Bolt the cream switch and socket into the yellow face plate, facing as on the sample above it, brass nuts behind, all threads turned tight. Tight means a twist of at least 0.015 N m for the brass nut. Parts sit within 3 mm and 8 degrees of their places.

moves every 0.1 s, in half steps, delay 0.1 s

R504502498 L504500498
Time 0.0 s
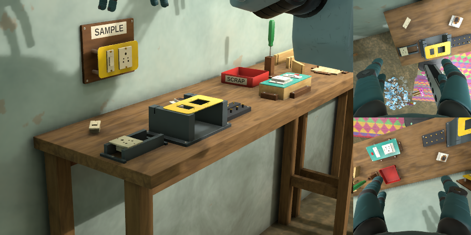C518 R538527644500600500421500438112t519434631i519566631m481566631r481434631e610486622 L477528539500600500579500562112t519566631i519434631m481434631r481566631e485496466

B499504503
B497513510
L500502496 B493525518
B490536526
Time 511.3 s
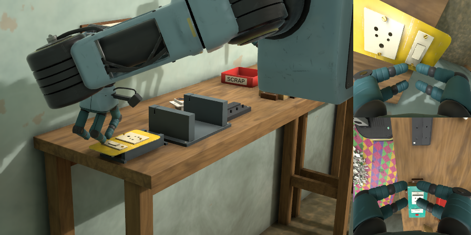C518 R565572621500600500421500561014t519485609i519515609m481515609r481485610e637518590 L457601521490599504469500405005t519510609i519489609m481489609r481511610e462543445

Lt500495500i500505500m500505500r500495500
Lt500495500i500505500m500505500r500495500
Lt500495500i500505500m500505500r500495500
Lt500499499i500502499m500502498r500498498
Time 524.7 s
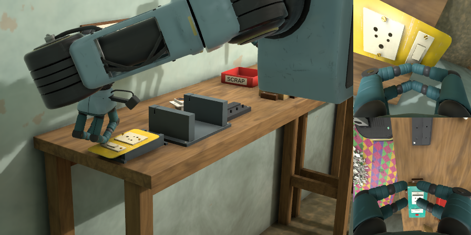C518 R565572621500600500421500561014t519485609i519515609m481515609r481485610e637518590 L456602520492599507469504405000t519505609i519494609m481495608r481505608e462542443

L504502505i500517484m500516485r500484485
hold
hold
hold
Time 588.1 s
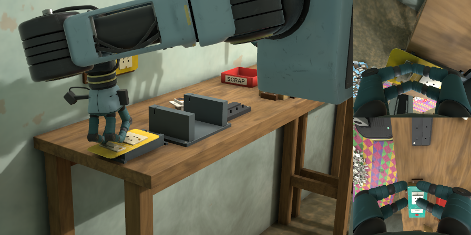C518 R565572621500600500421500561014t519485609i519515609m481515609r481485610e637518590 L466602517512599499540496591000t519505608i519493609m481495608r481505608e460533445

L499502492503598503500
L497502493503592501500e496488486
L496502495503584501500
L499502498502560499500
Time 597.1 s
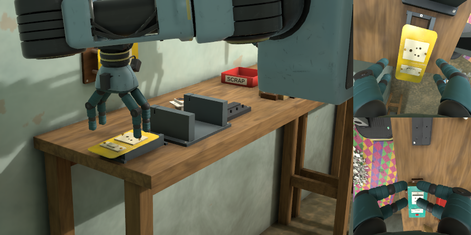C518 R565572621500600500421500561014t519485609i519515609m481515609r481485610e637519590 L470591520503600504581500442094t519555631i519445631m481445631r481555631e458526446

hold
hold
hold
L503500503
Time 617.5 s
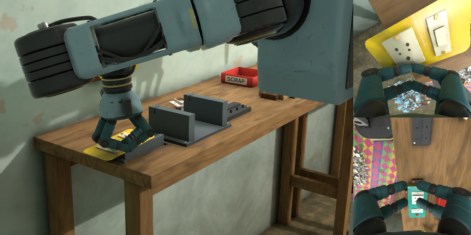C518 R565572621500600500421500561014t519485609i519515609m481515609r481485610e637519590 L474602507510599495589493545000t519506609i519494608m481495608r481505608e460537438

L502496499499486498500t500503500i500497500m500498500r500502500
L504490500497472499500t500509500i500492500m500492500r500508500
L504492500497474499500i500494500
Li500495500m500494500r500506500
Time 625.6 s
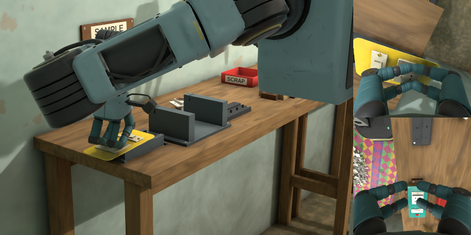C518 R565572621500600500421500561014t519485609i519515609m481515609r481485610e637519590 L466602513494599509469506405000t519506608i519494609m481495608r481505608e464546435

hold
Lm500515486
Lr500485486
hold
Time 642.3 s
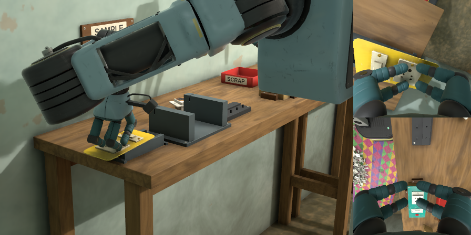C518 R565572621500600500421500561014t519485609i519515609m481515609r481485610e637518590 L466602513494599509469506405012t519514609i519486609m481486609r481514609e463545435

hold
hold
Lt500495500i500505500m500505500r500495500
Li500505500m500505500r500495500
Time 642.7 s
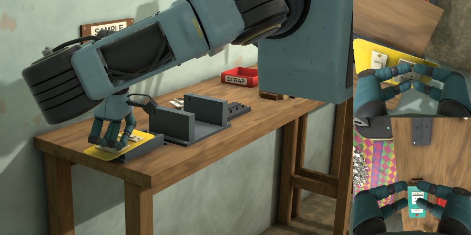C518 R565572621500600500421500561014t519485609i519515609m481515609r481485610e637518590 L466602513494599509469506405000t519508609i519492609m481492609r481508609e463545435

Lt500496500
Lt500498499i500503498m500503498r500497498
Lt500494495i500509492m500509492r500491492
Lt500492494i500512490m500512490r500488490
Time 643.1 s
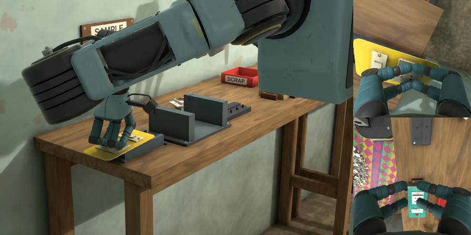C518 R565572621500600500421500561014t519485609i519515609m481515609r481485610e637518590 L466602513494599509469506405000t519506608i519494608m481495608r481506608e463545435

L503502501
Lt500489491i500517485m500516486r500484486
hold
hold
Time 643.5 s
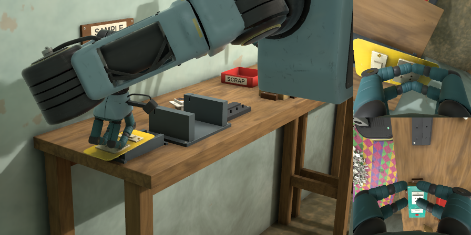C518 R565572621500600500421500561014t519485609i519515609m481515609r481485610e637518590 L466602513494599509469506405000t519506608i519494609m481495607r481505608e463545435

hold
hold
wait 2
L503502503
hold
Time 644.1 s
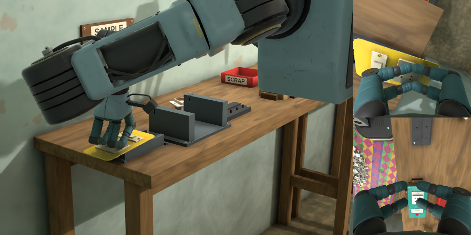C518 R565572621500600500421500561014t519485609i519515609m481515609r481485610e637518590 L466602513494599509469506405000t519506608i519494609m481495607r481505608e463545435

L504502505
hold
hold
L503504503
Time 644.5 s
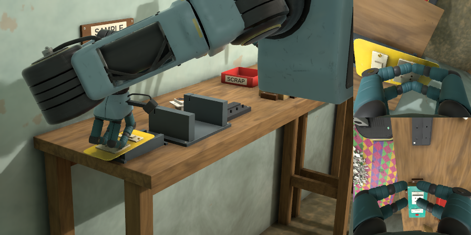C518 R565572621500600500421500561014t519485609i519515609m481515609r481485610e637518590 L466602513494599509469506405000t519506608i519494609m481495607r481505608e463545436

hold
hold
L508504509503548503500
L514502516504596505500
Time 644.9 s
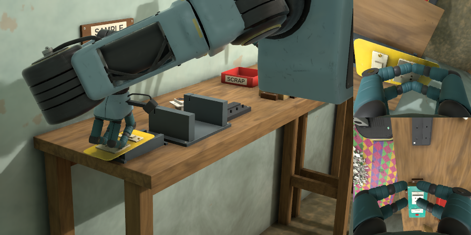C518 R565572621500600500421500561014t519485609i519515609m481515609r481485610e637518590 L466602513494599509468506405000t519506608i519494609m481495607r481505608e463545435

L520502520506634508500
L523502518506650508500
L526502515507654510500
L529502511508656509500
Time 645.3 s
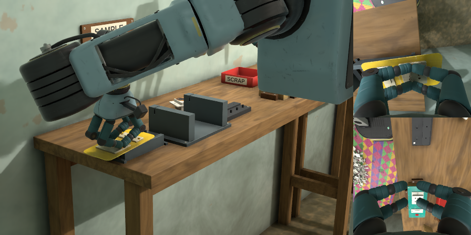C518 R565572621500600500421500561014t519485609i519515609m481515609r481485610e637518590 L469602516499599515415507449000t519506608i519494609m481495607r481505608e463543435

L530502504508658509500
L530504500508658508500
L528504494508658508500
L526504489506658508500
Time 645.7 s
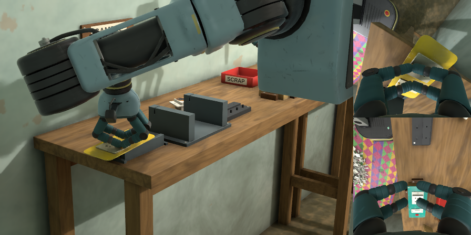C518 R565572621500600500421500561014t519485609i519515609m481515609r481485610e637518590 L473601516509598515409502542000t519506609i519494609m481495607r481505608e462541435

L522504486508658509500
L519504483508658509500
L515506480508658508500
L510506478506660508500e494480487
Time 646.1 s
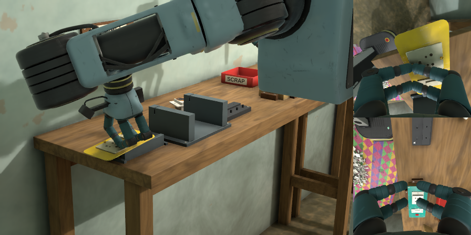C518 R565572621500600500421500561014t519485609i519515609m481515609r481485610e637518590 L476601513515599509473496596000t519506609i519494609m481495607r481505608e461539436

L504506479506660508500e494478487
L499506478506660508500
L495506483506658508500
L491506484505650507500
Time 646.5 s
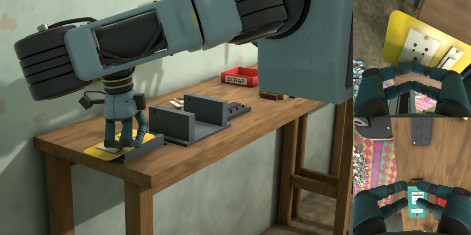C518 R565572621500600500421500561014t519485609i519515609m481515609r481485610e637518590 L475602508513599500557493582000t519506609i519494608m481495607r481505608e460537437

L494504492502610505500
L498504496501564502500
hold
L505504502500512500500
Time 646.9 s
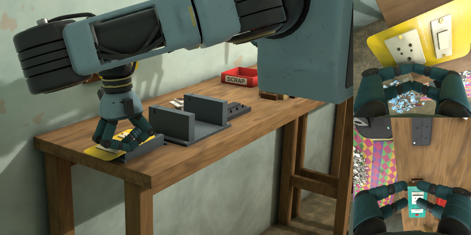C518 R565572621500600500421500561014t519485609i519515609m481515609r481485610e637518590 L474602507510599496587494549000t519506609i519494608m481495607r481505608e460536438

hold
hold
hold
hold
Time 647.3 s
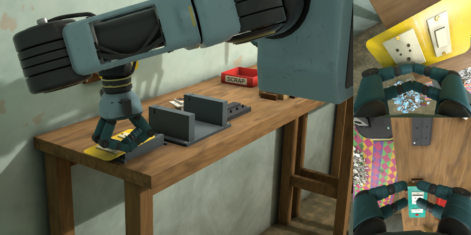C518 R565572621500600500421500561014t519485609i519515609m481515609r481485610e637518590 L473602507509599496588493546000t519506609i519494608m481495607r481505608e460535438

hold
L504502500t500493494i500510492m500509493r500491493
L503502497498500501500t500499499i500501499m500501499r500499499
L504496498497486499500t500502500i500498500m500498500r500502500
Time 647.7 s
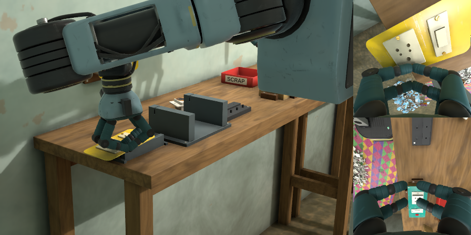C518 R565572621500600500421500561014t519485609i519515609m481515609r481485610e637518590 L473602507509599496589493546000t519506609i519494608m481495608r481506608e460535438

L505492498497474499500t500505500i500496500m500496500r500504500
L504490500499474498500t500508500i500493500m500493500r500507500
Lm500493500
hold
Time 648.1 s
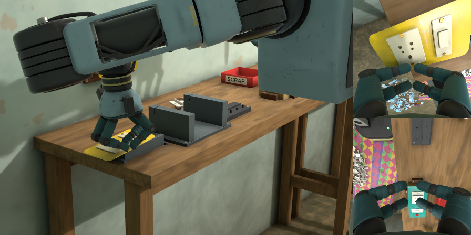C518 R565572621500600500421500561014t519485609i519515609m481515609r481485610e637518590 L474600507511599496582493556008t519513609i519488609m481489608r481511608e460535437

hold
hold
Lm500499500
L503502503500492500500
L508502508497454497500
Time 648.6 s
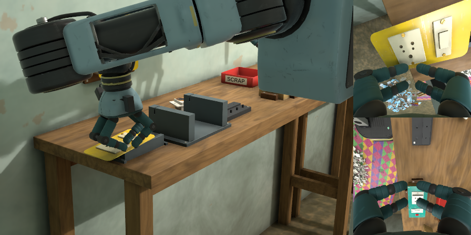C518 R565572621500600500421500561014t519485609i519515609m481515609r481485610e637518590 L474600507511599497580493560012t519514609i519486609m481486608r481513608e460535437

L514500516496412495500
L516500521495378493500
L514500522494362492500
L508500523494356492500e503504468
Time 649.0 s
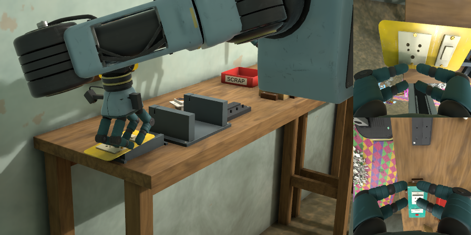C518 R565572621500600500421500561014t519485609i519515609m481515609r481485610e637518590 L476600509515599501537493593012t519514609i519486609m481486608r481513608e461537436

L504500524494354492500
L500500524494354492500
L495500524494354492500
L492500521494354492500
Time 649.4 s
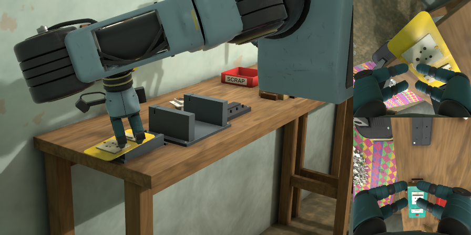C518 R565572621500600500421500561014t519485609i519515609m481515609r481485610e637518590 L475600514514598511449497586012t519514609i519486609m481486608r481513608e461538435

L488500518493352490500
L484502514493352490500
L481502511494352492500
L481502506494354492500e503502472
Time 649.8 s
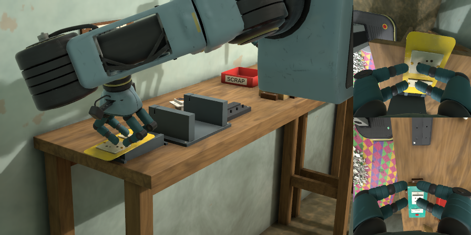C518 R565572621500600500421500561014t519485609i519515609m481515609r481485610e637518590 L472600516507598517402503521012t519514609i519486609m481486608r481513608e462541434

L481502502494354492500
L481502495494354492500
L482504493494354492500
L484504489492352492500
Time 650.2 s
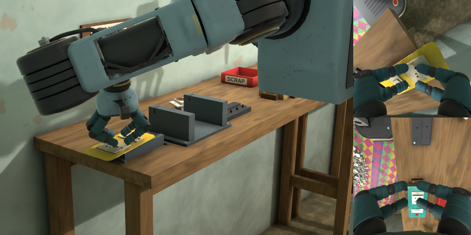C518 R565572621500600500421500561014t519485609i519515609m481515609r481485610e637518590 L469600515499599516412507453012t519514609i519486609m481486608r481513608e462542434

L487504486492358492500
L493508488495386493500
L496512491497422497500
L500512496497456499500
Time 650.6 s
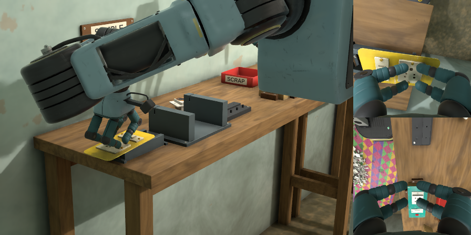C518 R565572621500600500421500561014t519485609i519515609m481515609r481485610e637518590 L467601513494599510461507408012t519514609i519486609m481486608r481513608e463545435

hold
L503504501500492500500
hold
Lm500500501r500501501
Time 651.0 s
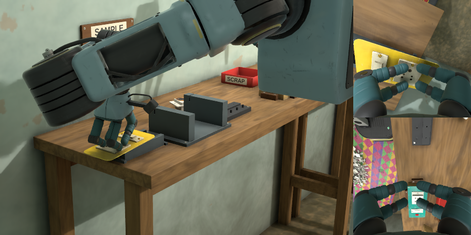C518 R565572621500600500421500561014t519485609i519515609m481515609r481485610e637518590 L466602513494599509470507405012t519514609i519486609m481486608r481513608e464546435

hold
L503502501
hold
Lt500495500i500505500m500505500r500495500
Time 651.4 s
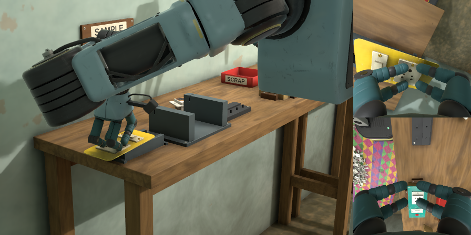C518 R565572621500600500421500561014t519485609i519515609m481515609r481485610e637518590 L466602513494599509470507405012t519514609i519486609m481485609r481514609e464546435

hold
L502502499t500495500m500505500r500495500
Lt500495500i500504501m500505500r500495500
Lt500495500i500504501m500505500r500495500
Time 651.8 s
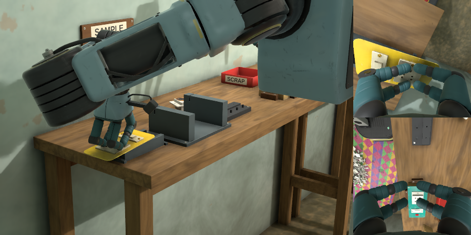C518 R565572621500600500421500561014t519485609i519515609m481515609r481485610e637518590 L466602513494599509470507405001t519509609i519491609m481491609r481509609e464546435

Lt500495500i500505500m500505500r500495500
Lt500498498i500504497m500504497r500496497
Lt500494494i500510491m500510491r500490491
Lt500490491i500516486m500516486r500484486
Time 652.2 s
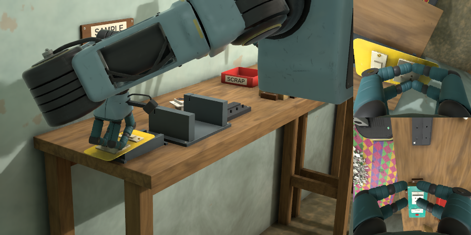C518 R565572621500600500421500561014t519485609i519515609m481515609r481485610e637518590 L466602512494599509470507405000t519506609i519494609m481494609r481506609e464546435

Li500514488m500514488r500486488
Lt500493495i500510492m500510493r500491493
Lt500494496i500509494m500508495r500493495
hold
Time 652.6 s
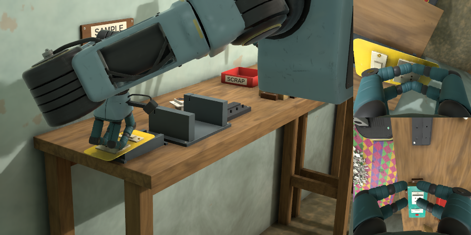C518 R565572621500600500421500561014t519485609i519515609m481515609r481485610e637518590 L466602512494599509470507405000t519506608i519494609m481495608r481505608e464546435

L503502503
L504502505r500492494
hold
L505502507i500510493m500509493r500491493
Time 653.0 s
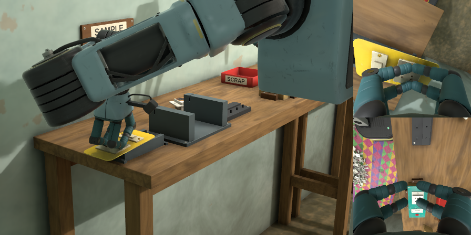C518 R565572621500600500421500561014t519485609i519515609m481515609r481485610e637518590 L466602513494599509470507405000t519506609i519494609m481494609r481505608e464546435

Lt500493495i500511491m500511492r500490492
L504504505t500491494i500513489m500512490r500488490
Lt500490492i500514487m500514488r500487488
Li500516486m500515487r500485487
Lt500488490i500517484m500516485r500484485
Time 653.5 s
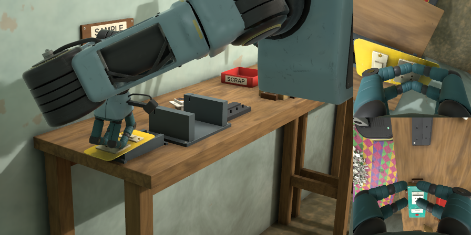C518 R565572621500600500421500561014t519485609i519515609m481515609r481485610e637518590 L466602513494599509469507405000t519506609i519494609m481495608r481505608e464546435

hold
L504504505500508500500
L508502509502548504500
L512502517504594505500
L517502519506630508500
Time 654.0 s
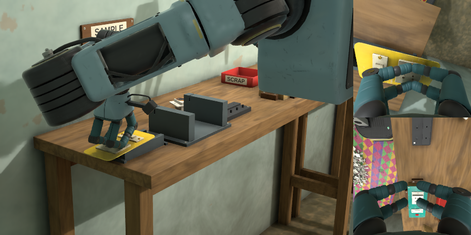C518 R565572621500600500421500561014t519485609i519515609m481515609r481485610e637518590 L467602514495599512443507418000t519506609i519494609m481495608r481505608e463545435

L523502518508648508500
L526502515508654509500
L529502511508656509500
L528502505508658509500
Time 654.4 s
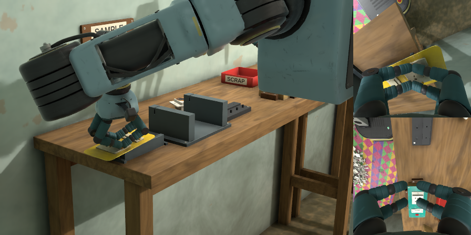C518 R565572621500600500421500561014t519485609i519515609m481515609r481485610e637518590 L470601516502599516403506478000t519506609i519494609m481495608r481505608e463543434

L529502501508658509500
L528504494508658509500e494478481
L526504489508658509500
L522504486506658508500
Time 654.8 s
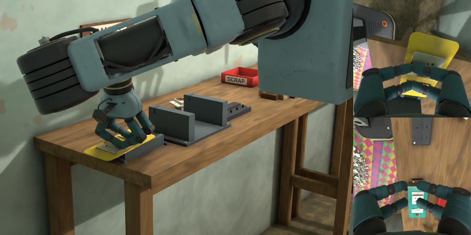C518 R565572621500600500421500561014t519485609i519515609m481515609r481485610e637519590 L475601515512598514428499569000t519506609i519494609m481495608r481505608e462540435

L519504483506658508500
L514504481506658508500
L508504479508658508500
L502504480508658508500
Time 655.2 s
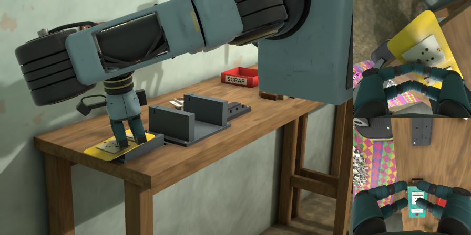C518 R565572621500600500421500561014t519485609i519515609m481515609r481485610e637519590 L476602511515599505506494600000t519506609i519494609m481495608r481505608e461539436

L497504479508658508500
L492506482506658508500
L489504485506652508500
L492504492502612505500
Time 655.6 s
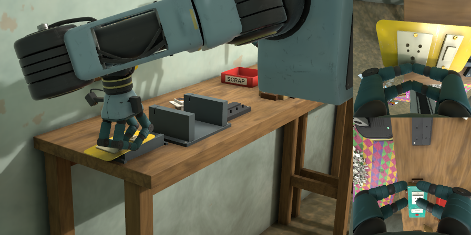C518 R565572621500600500421500561014t519485609i519515609m481515609r481485610e637519590 L474602507511599497579493561000t519506609i519494609m481495608r481505608e460537437

hold
L503504501500528500500
hold
hold
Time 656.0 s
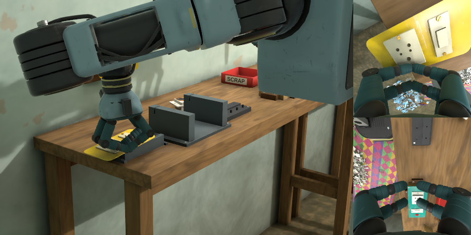C518 R565572621500600500421500561014t519485609i519515609m481515609r481485610e637519590 L473602507510599496589493546000t519506609i519494609m481495608r481505608e460536438

hold
L503502501t500491492i500513489m500512489r500488489
L502502499500498500500t500497498i500505497m500505497r500495497
L504496500500486500500t500501500i500499500m500499500r500501500
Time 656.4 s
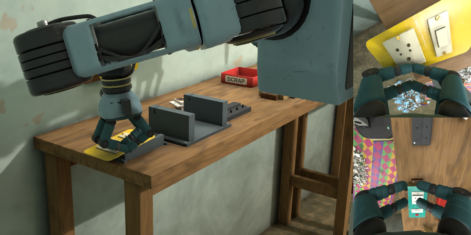C518 R565572621500600500421500561014t519485609i519515609m481515609r481485610e637519590 L473602507510599496588493546000t519506609i519494609m481495609r481505609e460536437

L505490502497474499500t500503500i500496500m500497500r500503500e499488472
L505490502497474499500t500508500i500492500m500492500r500508500
hold
Lr500506500
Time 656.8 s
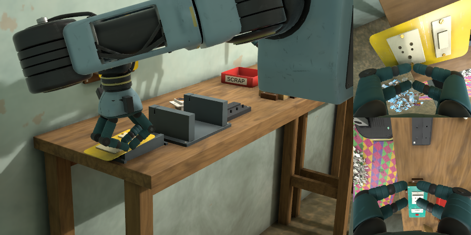C518 R565572621500600500421500561014t519485609i519515609m481515609r481485610e637518590 L474600507511599496582493557010t519513609i519487609m481488609r481512609e460535437

hold
hold
Lm500499500
L503502503500492500500
L508502508498454496500
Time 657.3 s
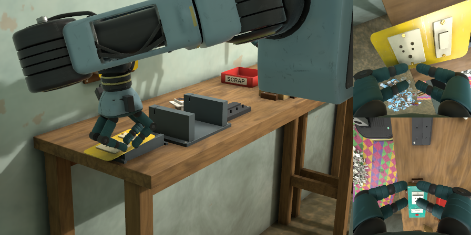C518 R565572621500600500421500561014t519485609i519515609m481515609r481485610e637518590 L474600507511599496580493559012t519514609i519486609m481486609r481514609e460535437

L513500514498410495500
L514500518495378493500
L513500520494362492500
L508500523494356492500
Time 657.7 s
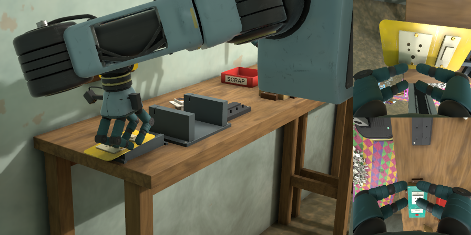C518 R565572621500600500421500561014t519485609i519515609m481515609r481485610e637518590 L476600510515599503528493596012t519514609i519486609m481486609r481514609e460537436

L504500524494354492500
L500500524494354492500
L497500523493354490500e504502470
L492500521493354490500
